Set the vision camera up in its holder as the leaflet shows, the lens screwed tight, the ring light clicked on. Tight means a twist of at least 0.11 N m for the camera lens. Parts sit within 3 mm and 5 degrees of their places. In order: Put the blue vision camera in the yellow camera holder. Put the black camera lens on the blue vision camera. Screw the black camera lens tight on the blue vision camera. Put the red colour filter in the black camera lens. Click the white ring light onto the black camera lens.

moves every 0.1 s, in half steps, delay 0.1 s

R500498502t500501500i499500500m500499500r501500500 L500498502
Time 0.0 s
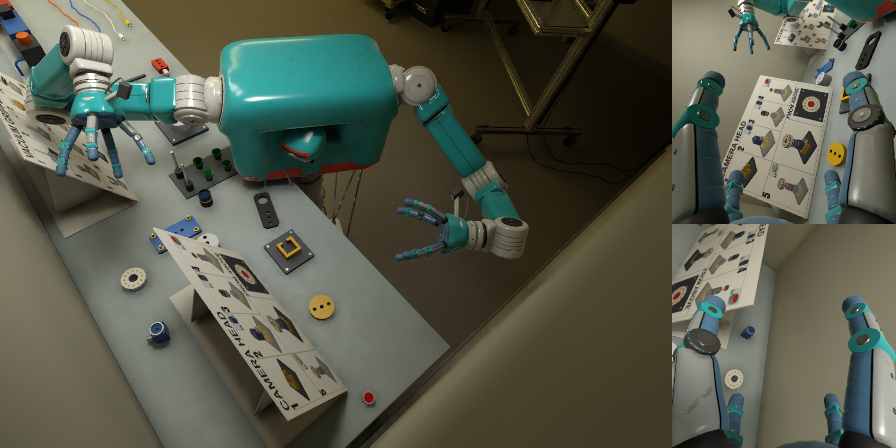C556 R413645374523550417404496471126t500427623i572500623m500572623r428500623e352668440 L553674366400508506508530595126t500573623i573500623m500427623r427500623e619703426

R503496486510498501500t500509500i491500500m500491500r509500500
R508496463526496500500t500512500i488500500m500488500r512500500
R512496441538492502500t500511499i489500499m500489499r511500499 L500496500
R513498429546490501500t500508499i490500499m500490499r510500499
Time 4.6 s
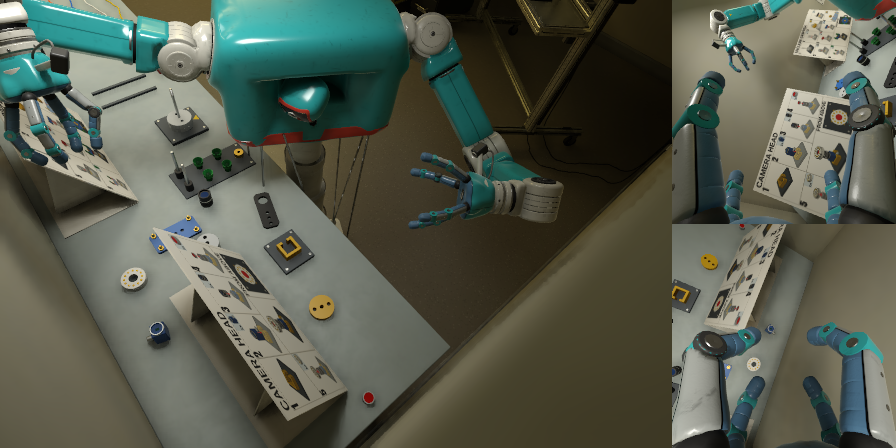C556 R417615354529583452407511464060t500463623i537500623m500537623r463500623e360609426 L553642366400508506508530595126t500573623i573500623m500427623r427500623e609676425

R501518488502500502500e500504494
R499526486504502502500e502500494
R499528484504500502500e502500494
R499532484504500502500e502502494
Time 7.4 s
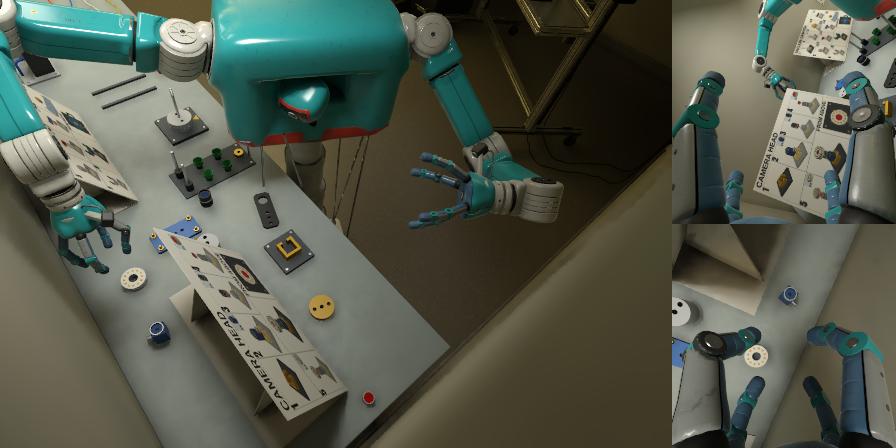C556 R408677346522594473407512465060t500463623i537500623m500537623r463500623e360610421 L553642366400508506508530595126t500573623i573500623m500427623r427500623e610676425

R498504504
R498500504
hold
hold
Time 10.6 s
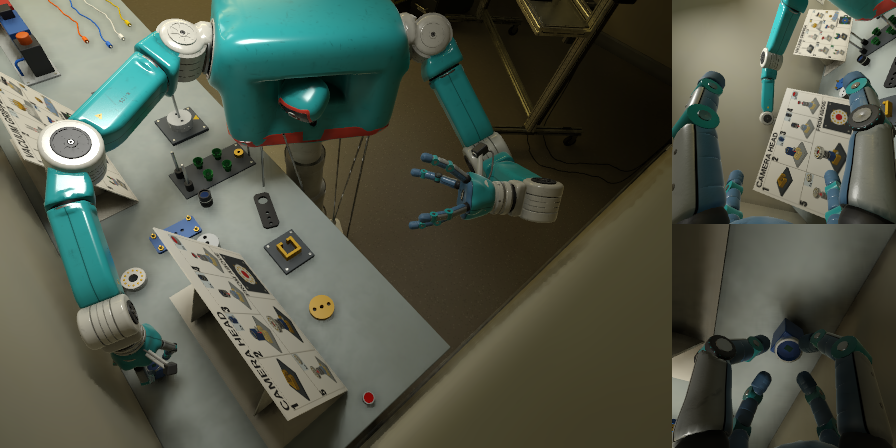C556 R427717308500600500403500475033t500477622i524500622m500524622r476500622e403638371 L553642366400508506508530595126t500573623i573500623m500427623r427500623e610676425

R500530502t500500501i500500501m500500501r500500501
R500516502t500506497i491500496m500491496r509500496
Rt500514493i480500490m500480490r519500490
Rt500510496i486500494m500486494r514500494
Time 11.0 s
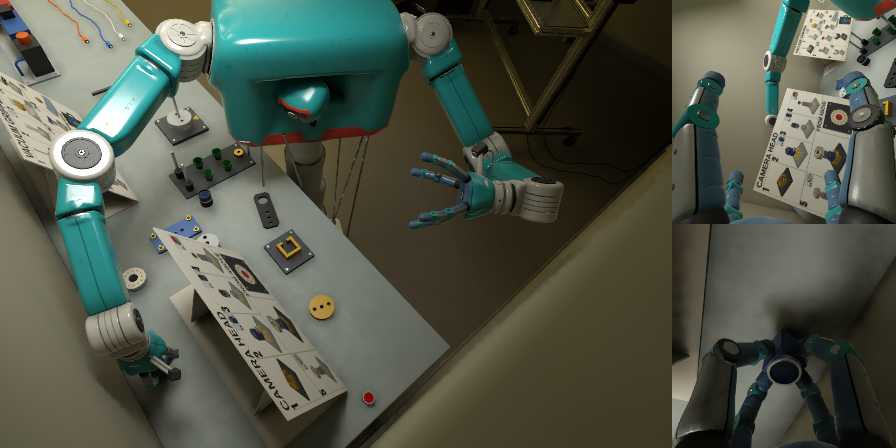C556 R427721308500600500403500475024t500481622i519500621m500519621r481500621e405641371 L553642366400508506508530595126t500573623i573500623m500427623r427500623e610676425

R500494502t500510496i485500494m500485494r514500494
R500492502t500511495i484500493m500484493r516500493
R500484502i483500492
R500464502t500512494m500483491r517500492
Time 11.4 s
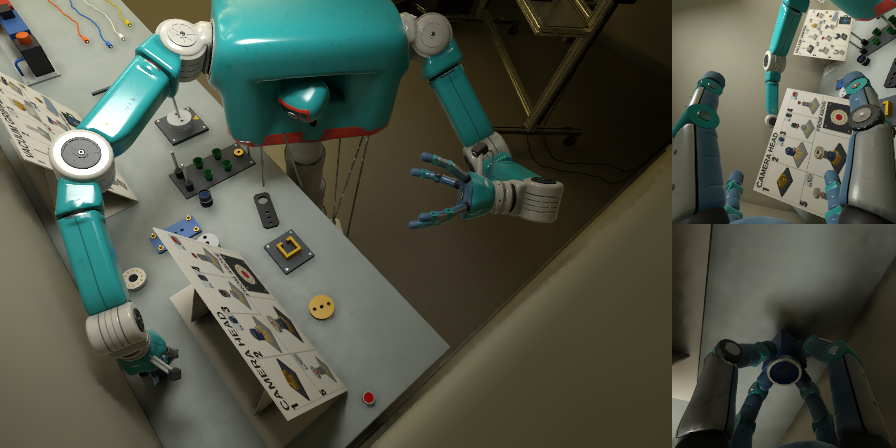C556 R427720308500600500403500475024t500481622i519500622m500519622r482500622e404640371 L553642366400508506508530595126t500573623i573500623m500427623r427500623e610676425

R502442504i482500491
R505434508m500482491
R509440509t500514493i480500490m500481490r519500490
R505462508t500515492i478500488m500478488r521500488
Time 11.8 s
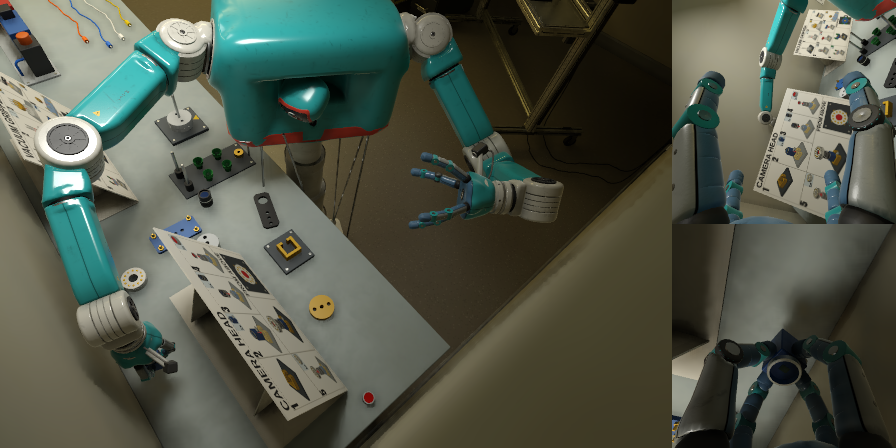C556 R428708309500600499403500475024t500482622i519500622m500519622r482500622e401633372 L553642366400508506508530595126t500573623i573500623m500427623r427500623e610676425

Rt500516491i477500487r522500487
Rt500516492r522500488
hold
R502490502498500500500
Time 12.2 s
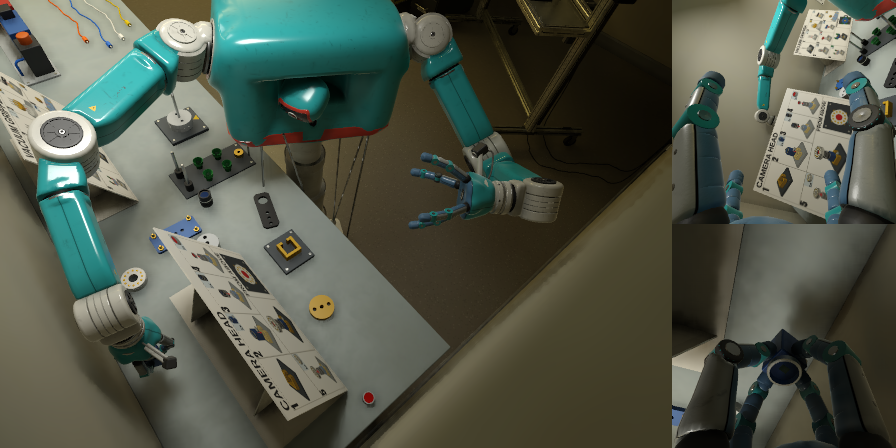C556 R429707309500600500403500475023t500482622i519500622m500519622r482500621e401632372 L553642366400508506508530595126t500573623i573500623m500427623r427500623e610676425

R504454506482500501500
R507416510466502500500
R507396516456504497500
R511394519452504497500e437432550
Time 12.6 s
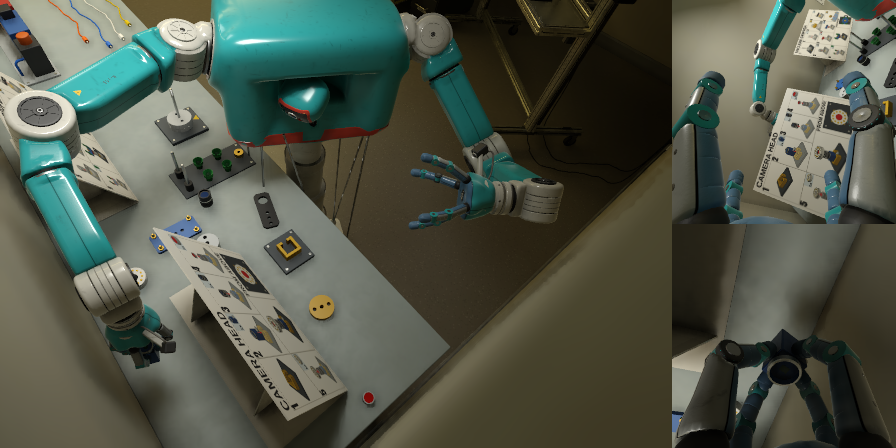C556 R430693310500598479403495477023t500482622i519500622m500519622r482500621e390622379 L553642366400508506508530595126t500573623i573500623m500427623r427500623e610676425

R513390519450504495500e445438552
R517388521449504493500
R520386525455506493500
R524384530459508491500
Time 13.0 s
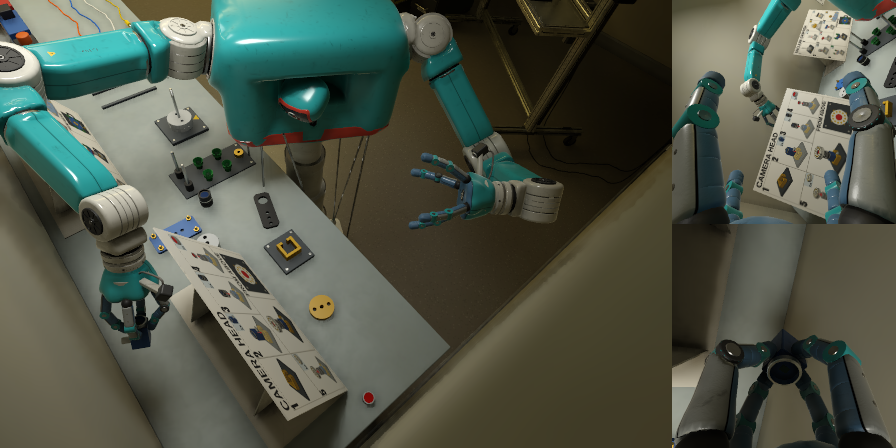C556 R434669313502583445402491483023t500482622i519500622m500519622r482500621e380611390 L553642366400508506508530595126t500573623i573500623m500427623r427500623e609676425

R531388538467508486500
R537394546477510481500
R550410559488510477500
R563432572500510474500e507472508
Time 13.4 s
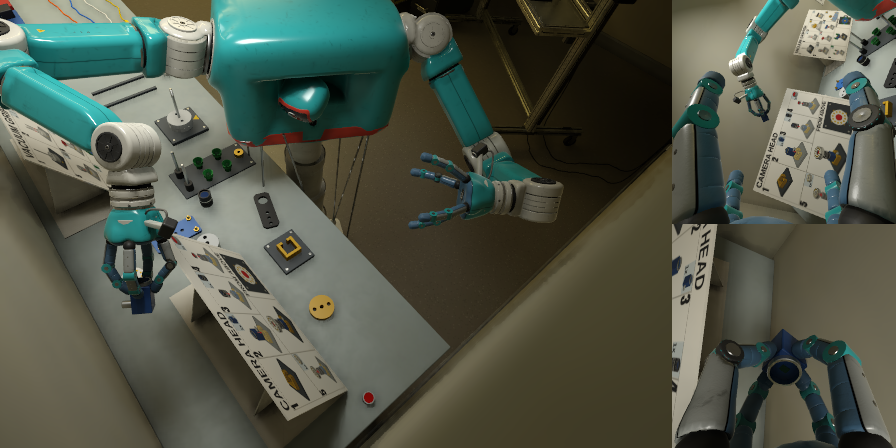C556 R443647323508571430400502491023t500482622i519500622m500519622r482500621e376605396 L553642366400508506508530595126t500573623i573500623m500427623r427500623e609676425

R572468583510512471500e518478495
R576504587520514471500e523488482
R574534583528518472500e532496470
R569552578534520474500e540500463
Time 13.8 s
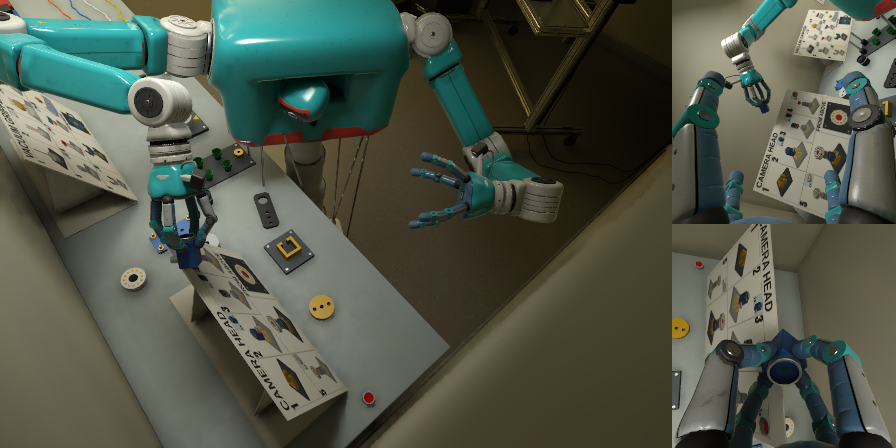C556 R459647340516577438403523504023t500482622i519500622m500519622r482500621e381602392 L553642366400508506508530595126t500573623i573500623m500427623r427500623e609676425

R567564574541524477500
R561568568543530483500
R556574564545534487500
R552576563546536491500
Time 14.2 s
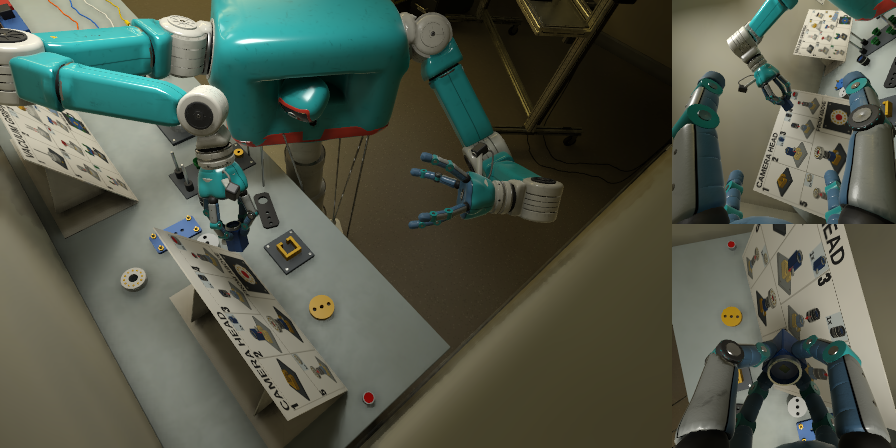C556 R472663355517590461411531533023t500482622i519500622m500519622r482500621e392605382 L553642366400508506508530595126t500573623i573500623m500427623r427500623e610676425

R550580561544538497500
R548582559540540503500e577532455
R544584557537540508500e580536461
R542588559531540510500
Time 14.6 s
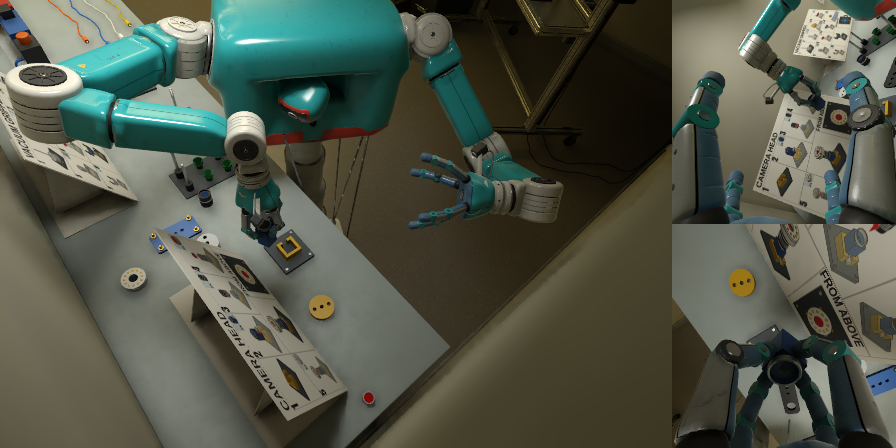C556 R483681368508599487425515565023t500482622i519500622m500519622r482500621e408613372 L553642366400508506508530595126t500573623i573500623m500427623r427500623e610676425

R538592560525538510500
R534592556519534509500
R527582548510522505500
R521564539502510502500
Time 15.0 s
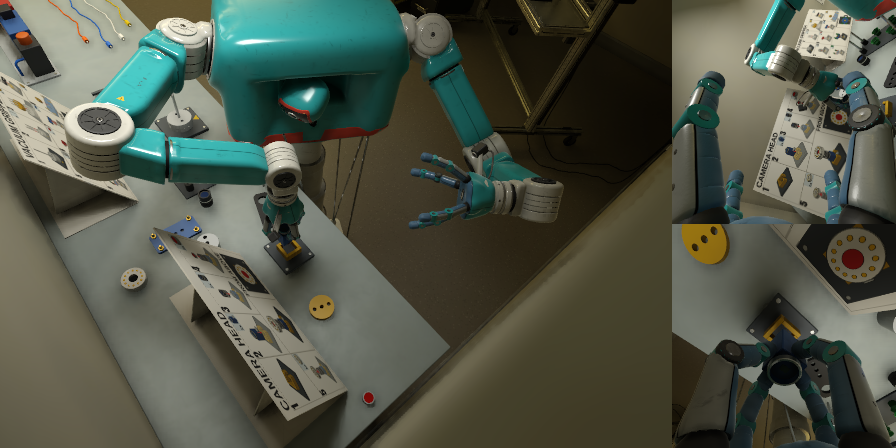C556 R490701380500600500442500582023t500482622i519500622m500519622r482500621e423626367 L553642366400508506508530595126t500573623i573500623m500427623r427500623e610676425

R512534523
hold
hold
hold
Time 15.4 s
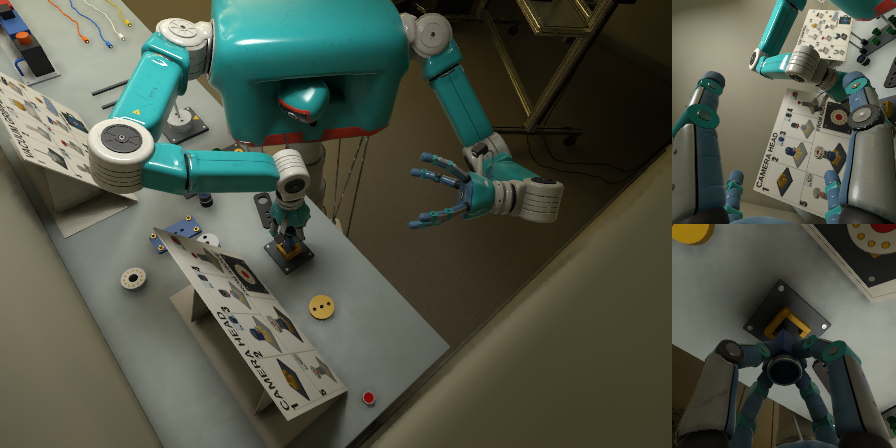C556 R492706383500600500443500582023t500482622i519500622m500519622r482500621e426629366 L553642366400508506508530595126t500573623i573500623m500427623r427500623e610676425

hold
R496508500
R494520500
R494524500
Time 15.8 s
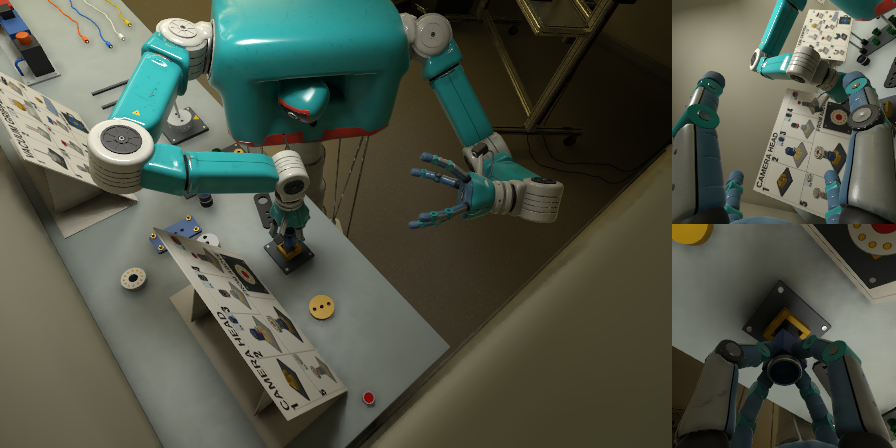C556 R491709382500600500443500582023t500482622i519500622m500519622r482500621e425631366 L553642366400508506508530595126t500573623i573500623m500427623r427500623e610676425

R496522500
R498516502
R500512502
R500510502
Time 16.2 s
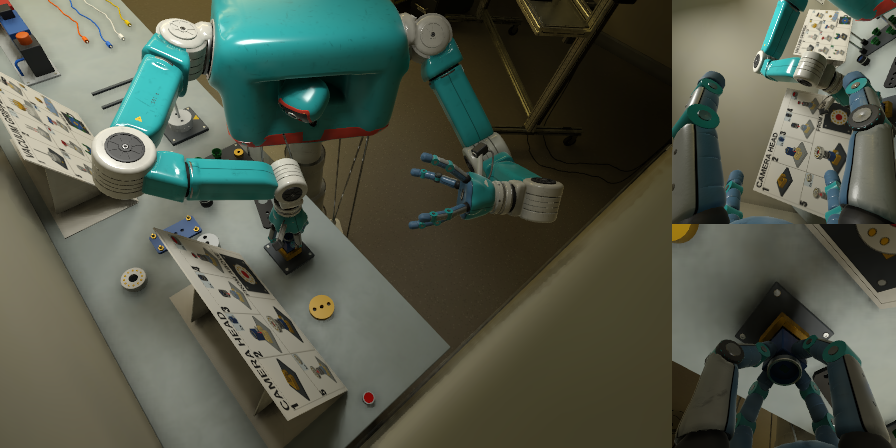C556 R491713382500600500443500582023t500482622i519500622m500519622r482500621e426634366 L553642366400508506508530595126t500573623i573500623m500427623r427500623e610676425

R498512502
R498514502
R500512502
R500510500
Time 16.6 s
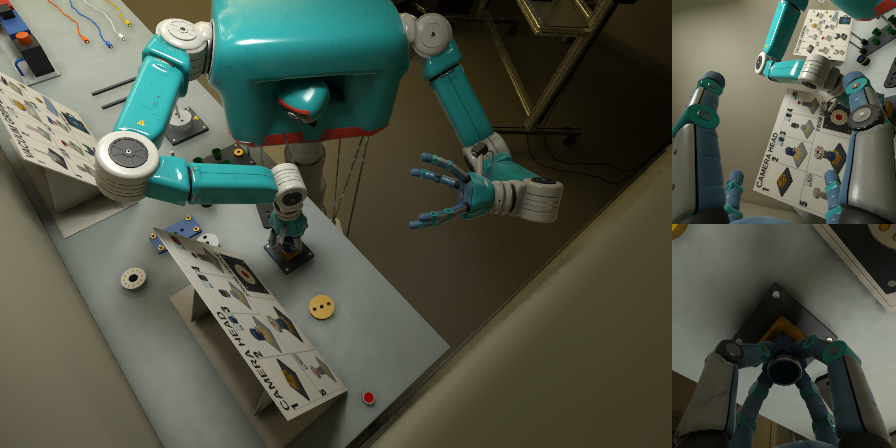C556 R491717382500600500443500582023t500482622i519500622m500519622r482500621e426636366 L553642366400508506508530595126t500573623i573500623m500427623r427500623e610676425

R500508500
hold
hold
hold
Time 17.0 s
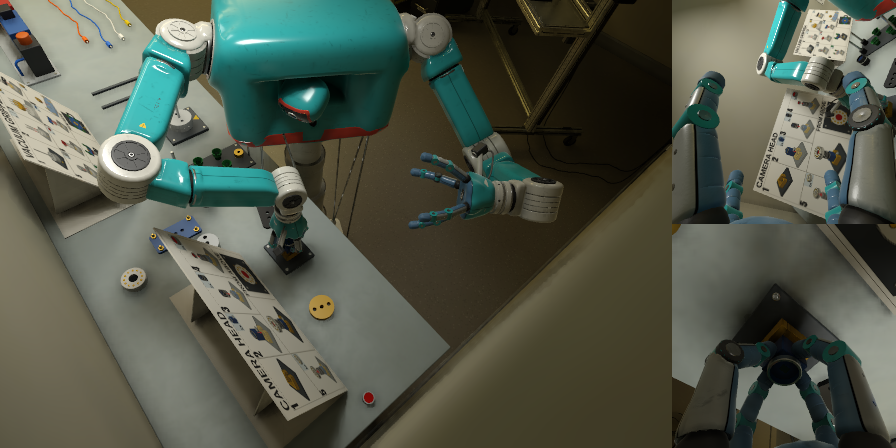C556 R491718382500600500443500582023t500482622i519500622m500519622r482500621e426637366 L553642366400508506508530595126t500573623i573500623m500427623r427500623e610676425

Rt500512494i482500491m500482491r517500492 L516510503493496484500t500496500i496500500m500504500r504500500
Rt500504499i494500498m500494498r506500498 L532526506486492467500t500488500i488500500m500512500r512500500
Rt500499500i501500500m500501500r499500500 L545536507481490453500t500488500i488500500m500512500r512500500
Rt500498500i502500500m500502500r498500500 L551542507479490447500t500490500i489500500m500511500r511500500
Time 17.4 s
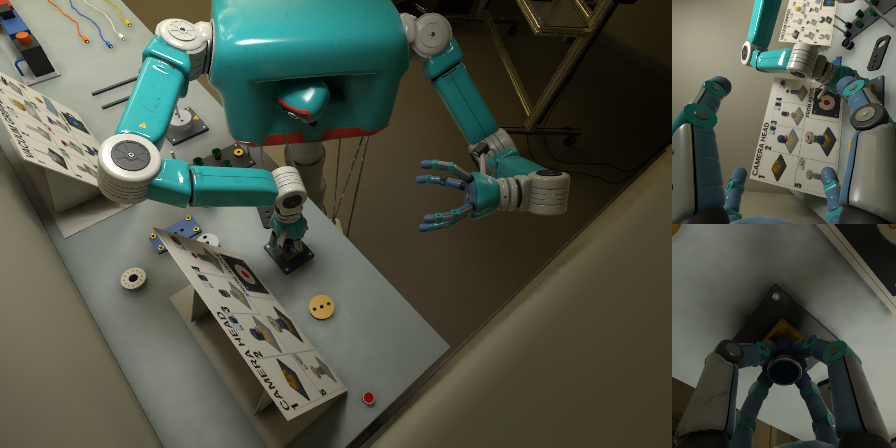C556 R491718382500600500443500582026t500481623i520500622m500520622r481500622e426637366 L559648367404528500511537592111t500562623i562500624m500438624r438500624e616673427

R498494502t500497500i503500500m500503500r497500500 L553544507476490445500t500494500i489500500m500511500r511500500
R500488502t500496500i503500500m500503500r496500500e504488500 L553546509476490443500t500495500i489500500m500511500r511500500
R500468502t500488500i512500500m500512500r487500500 L553546509476490443500t500495500i489500500m500511500r511500500
R498452504500496500500t500486501i514500501m500514501r486500501 L553544509476490445500t500494500i489500500m500511500r511500500
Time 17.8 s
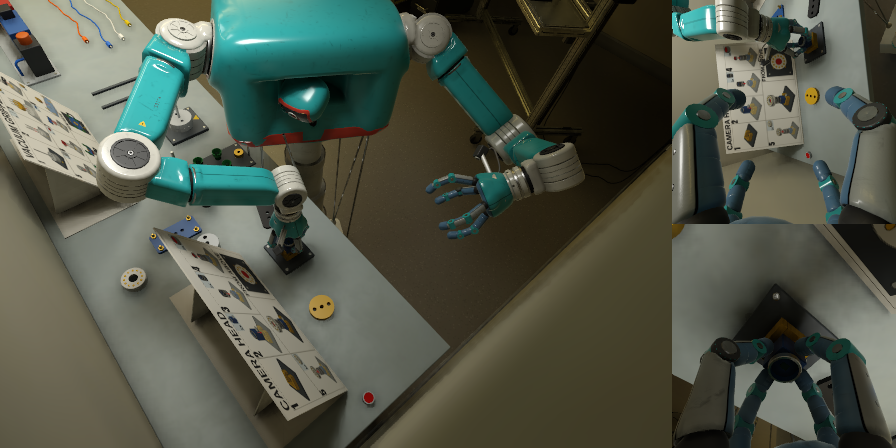C556 R491715382500600500443500582037t500474623i525500622m500525622r475500622e426634366 L571659367424563484521547586091t500555624i550500623m500450623r450500623e625667434

R488446507500482500500t500489500 L551546509476490445500t500493500i489500500m500511500r511500500
R479448509500464500500r494500501 L551546507476490445500t500492500i490500500m500510500r510500500
R465462516500442500500m500503500r497500500 L551548507476490443500t500491500i495500500m500505500r505500500
R455478521500422500500 L551548509474490444500t500491500i496500500m500504500r504500500
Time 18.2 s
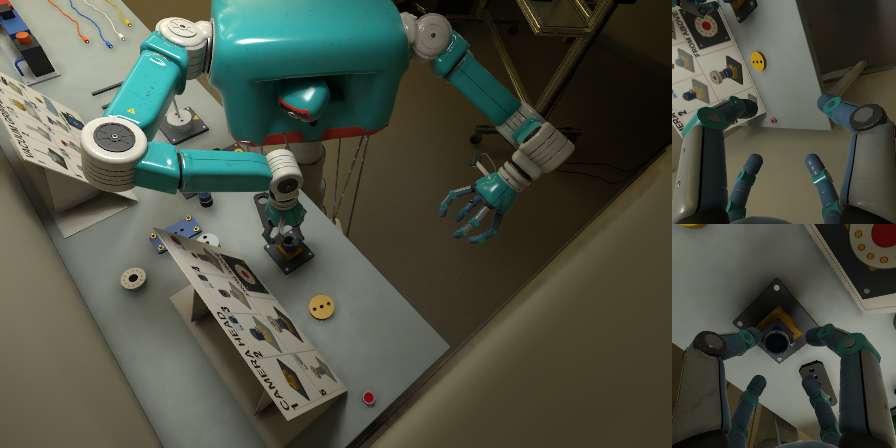C556 R486706384500600500424500565058t500464623i536500623m500536623r465500623e421627367 L583671368456583466535551578071t500545624i539500624m500461624r461500624e632664443

R453490521500412502500i501500500e464476506 L549548509476490443500t500500499i497500499m500503499r503500499
R457494521500410502500r499500500 L549546507476490445500t500491498i484500496m500516496r516500496
R457494521500410502500 L553550507476490445500t500496500i499500500m500501500r501500500
R457496519500412500500 L551548507476490445500t500492499i492500498m500508498r508500498
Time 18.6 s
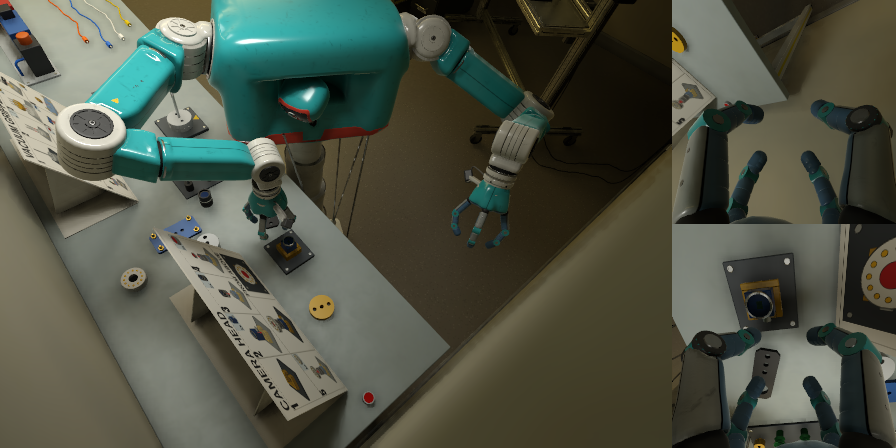C556 R477705389500600500400500505059t500464623i536500623m500536623r464500623e414623368 L595682368495585448550547572054t500537622i530500622m500470622r470500622e636664452

R455502519500414500500 L543540507479490451500t500500501i507500501m500493501r493500501
R457508519500422500500e469492510 L532530506484492463500i506500501m500494501r494500501
R471518514500442502500e482500503 L518516503491496479500
R484524507500462502500e500512500
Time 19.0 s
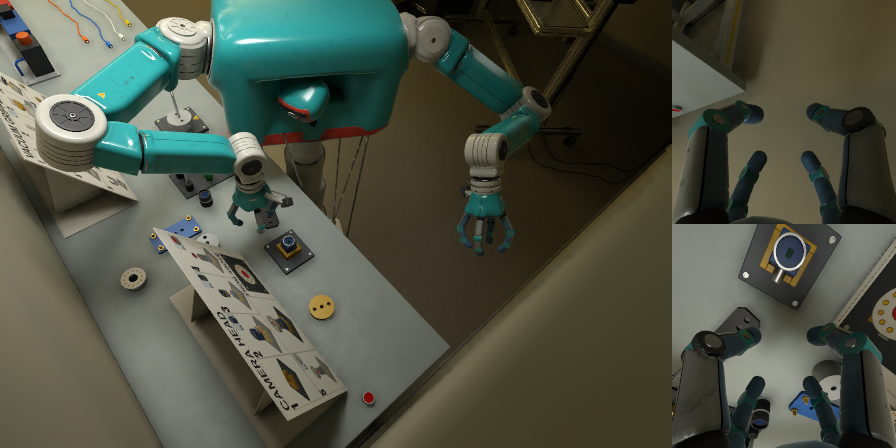C556 R469707393500600500413500452059t500464623i536500623m500536623r463500623e407622370 L603689369520576438559541570059t500537623i536500623m500464623r464500623e637666456

R494516502500482500500
hold
R500496502500500500500
hold
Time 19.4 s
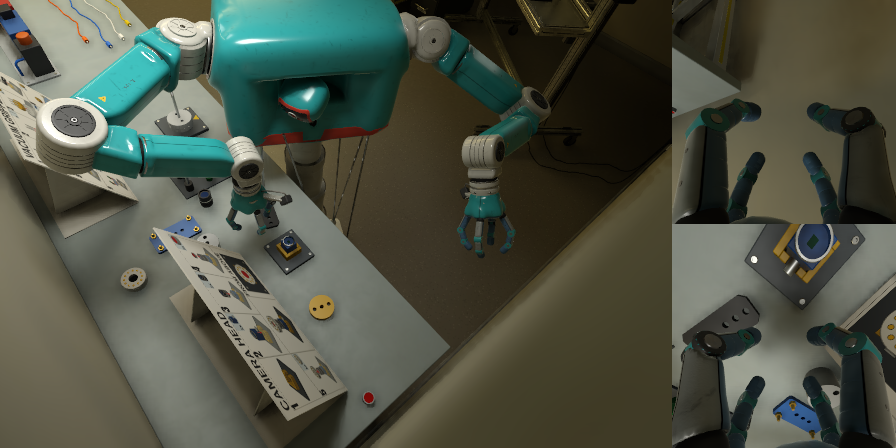C556 R468709393500600500417500444059t500464623i536500623m500536623r463500623e407624370 L603690369520576438559541570060t500537623i537500623m500463623r463500623e637666456

hold
hold
hold
L500494502
hold
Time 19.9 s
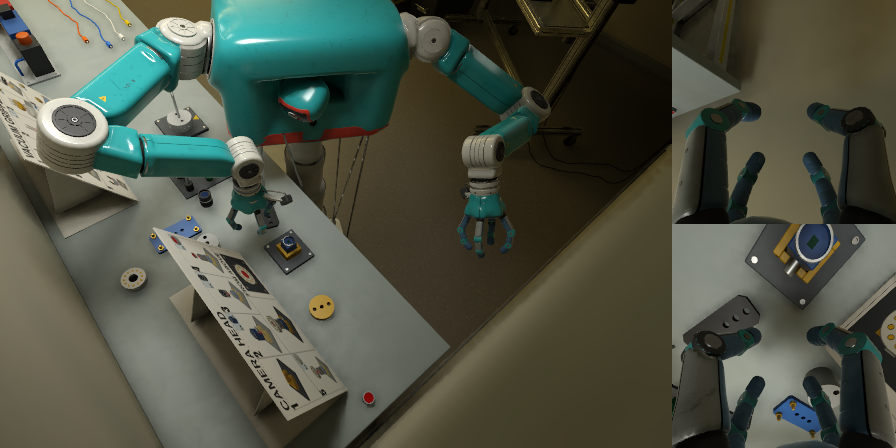C556 R468709393500600500417500445059t500464623i536500623m500536623r463500623e408624370 L603690369520576438559541570060t500537623i537500623m500463623r463500623e637666456

hold
hold
B500500497
B501500488
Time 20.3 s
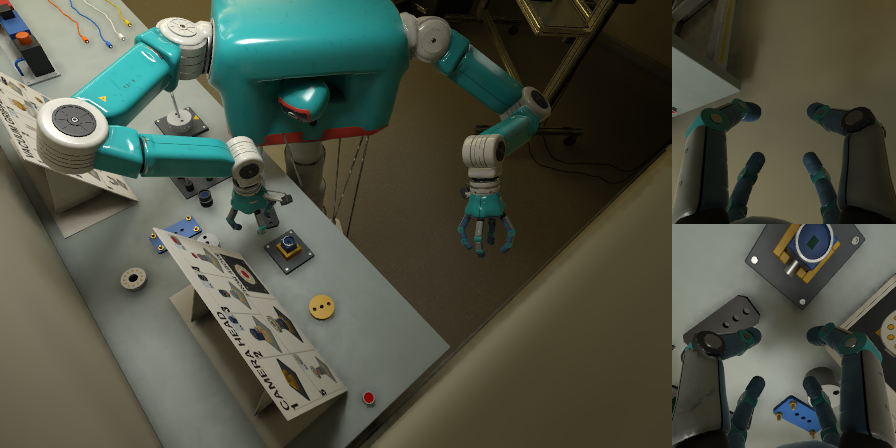C556 R468709393500600500417500445059t500464623i536500623m500536623r463500623e408624370 L603689369520576438559541570060t500537623i537500623m500463623r463500623e637666456

B502500473
R498498502 B503499458
L496496500 B503498447
R498498500 B504497438
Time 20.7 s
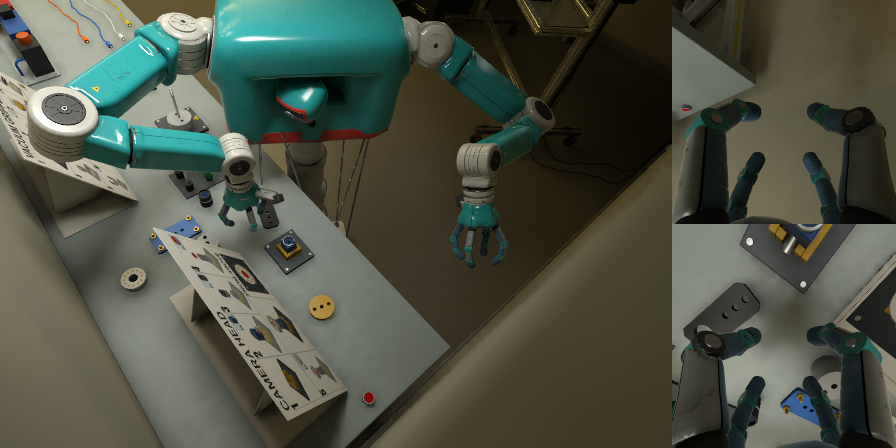C556 R461709396500600500411500454059t500464623i536500623m500536623r463500623e398624380 L592689357513576436566541563060t500537623i537500623m500463623r463500623e636666440

B505495432
B506493429
L498498498 B505491430
B505489435
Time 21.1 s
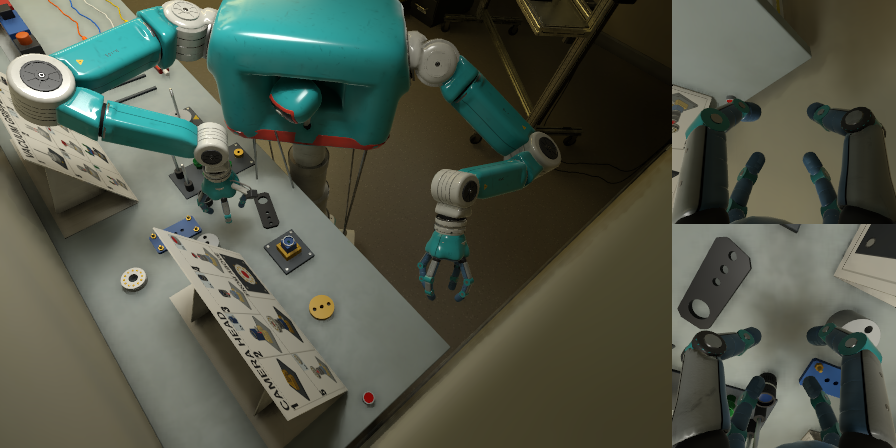C556 R448709403500600500403500475059t500464623i536500623m500536623r463500623e383624402 L567689336499576435578541547060t500537623i537500623m500463623r463500623e628666408

R500496502 B505486439
B505484446
B504482455
L502496502 B504480467
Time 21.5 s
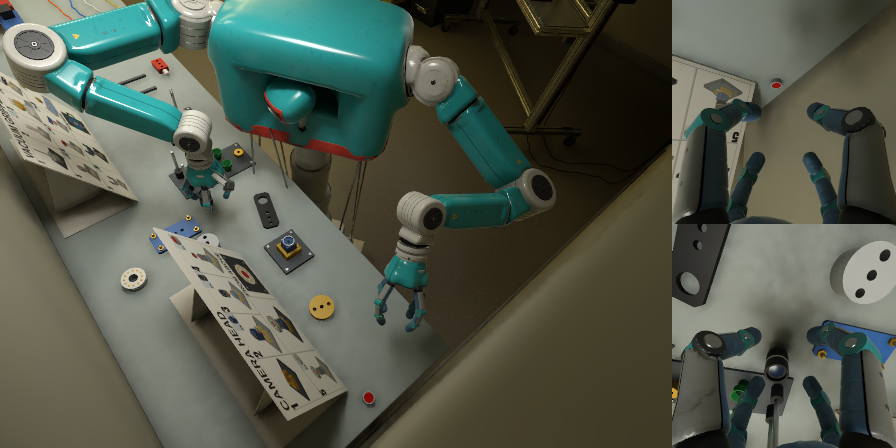C556 R438709411500600500400500493059t500464623i536500623m500536623r463500623e375624421 L544689323487576436586541532060t500537623i537500623m500463623r463500623e616666382

B502479481
B500477495
R502496502 L504496504
hold
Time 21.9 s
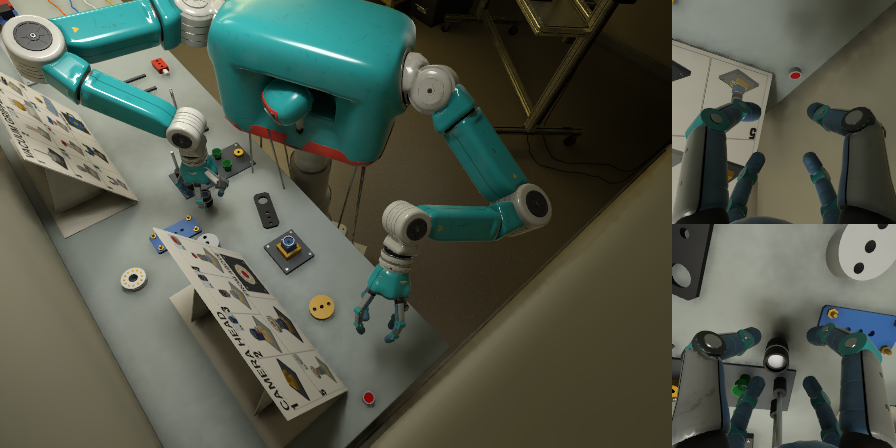C556 R437709412500600500400500496059t500464623i536500623m500536623r463500623e373624424 L539689321485576437587541529060t500537623i537500623m500463623r463500623e614666377

hold
hold
hold
hold
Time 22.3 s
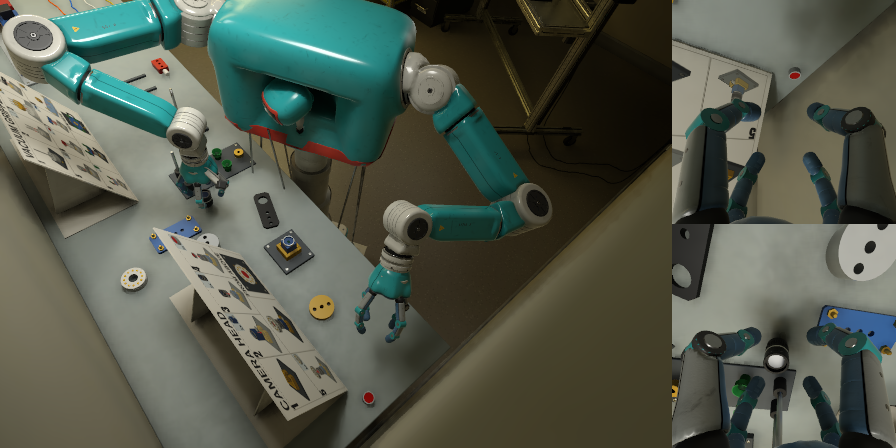C556 R437709412500600500400500496059t500464623i536500623m500536623r463500623e373624424 L539689321485576437587541529060t500537623i537500623m500463623r463500623e614666378

R491504521i499500500m500499500r501500500 B500500500
R480514535t500505499i492500498m500492498r508500498
R480534533t500503500i497500500m500497500r503500500
R488548527t500504500i494500499m500495499r505500499 L498496504
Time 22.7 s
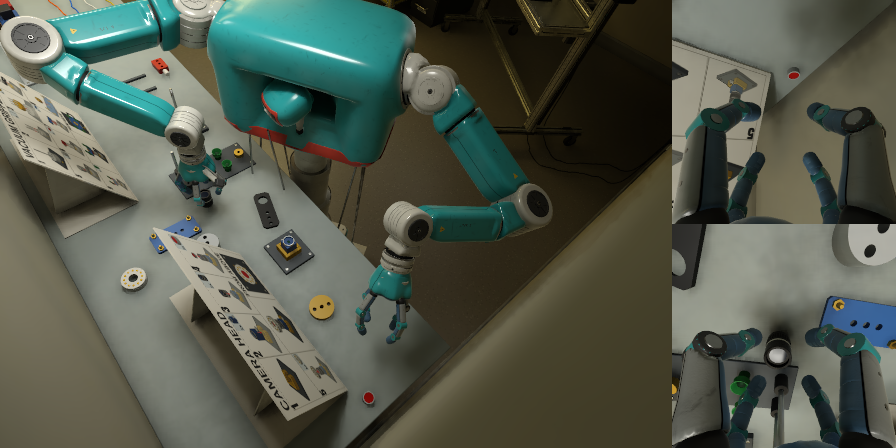C556 R434713416500600500400500496052t500467622i532500622m500532622r468500622e371627427 L539689320485576437587541529060t500537623i537500623m500463623r463500623e614666378

R495546516t500509498i488500497m500488497r512500497
R498534504t500506501i494500501m500494501r506500501
R500518502t500510501i491500502m500491502r509500502
R500502502t500509501i493500502m500493502r507500502
